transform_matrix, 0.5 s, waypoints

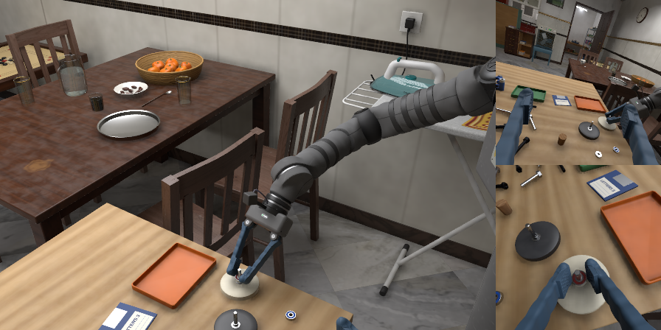R 615 27 840, 42 61 -67, 82 -57 0, 21. L 466 396 1054, 81 -59 -7, -58 -81 13, 124. Camera 507 769 1583, 10 -85 -52, -99 -11 -1
right matrix: 0.385 0.820 0.424 0.615 0.551 -0.572 0.607 0.027 0.741 0.000 -0.672 0.840; gripper: 0.021
left matrix: 0.134 -0.575 0.807 0.466 0.067 -0.807 -0.587 0.396 0.989 0.133 -0.070 1.054; gripper: 0.124

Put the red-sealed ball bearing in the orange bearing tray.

right matrix: 0.384 0.820 0.425 0.616 0.551 -0.573 0.607 0.027 0.741 0.001 -0.672 0.891; gripper: 0.011
